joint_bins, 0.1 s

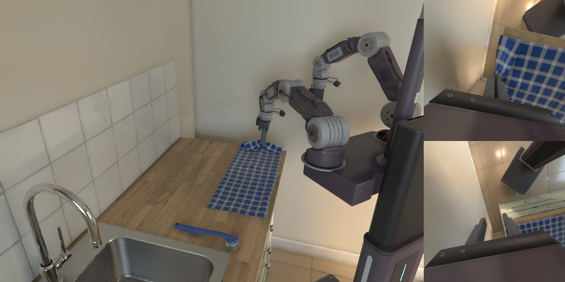R joints -5 28 94 0 57 -40, 455 -155 200, 0 0 -100, -70 71 0, 44. L joints -14 71 48 1 53 59, 599 47 43, 14 -5 -99, -70 70 -13, 4. Torso joints 776. Camera -604 945 744, 81 -40 -43, -45 -89 -1

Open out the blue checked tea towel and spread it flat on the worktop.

128 128 128 128 128 128 102 126 131 127 125 121 132 0 128
